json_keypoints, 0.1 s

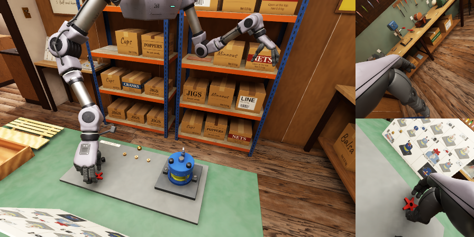R 174 -573 40, 0 0 -100, 58 -81 0, 43, tips 15 18 124, 23 76 125, 5 75 125, -11 40 66, -27 37 59. L 531 326 354, 0 0 -100, -100 0 0, 96, tips 15 12 123, 26 -105 124, 5 -106 125, -16 -106 122, -40 -102 103. Base. Camera 679 -793 612, -45 71 -55, 83 55 4
{"right": {"points": [173.9, -572.5, 160.4, 155.8, -547.1, 40.3, 192.4, -598.1, 40.4], "thumb": [15.4, 17.9, 124.1], "index": [23.1, 75.9, 125.2], "middle": [5.0, 75.4, 124.8], "ring": [-11.3, 40.5, 66.1], "little": [-27.0, 37.3, 59.4]}, "left": {"points": [530.4, 325.7, 474.0, 472.5, 325.7, 353.9, 588.5, 325.7, 354.0], "thumb": [15.0, 12.0, 123.1], "index": [25.9, -105.4, 124.4], "middle": [5.0, -106.2, 125.3], "ring": [-16.1, -106.3, 121.7], "little": [-39.7, -102.0, 103.2]}, "base": [0.0, 0.0, 0.000]}

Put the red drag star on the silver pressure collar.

{"right": {"points": [174.0, -572.4, 150.4, 155.7, -547.0, 30.3, 192.4, -598.3, 30.4], "thumb": [15.5, 18.4, 124.1], "ring": [-11.4, 40.5, 66.2], "little": [-27.2, 37.3, 59.5]}, "left": {"points": [530.5, 325.8, 474.2, 472.6, 325.7, 354.1, 588.6, 325.8, 354.2]}, "base": [-0.1, 0.0, 0.000]}
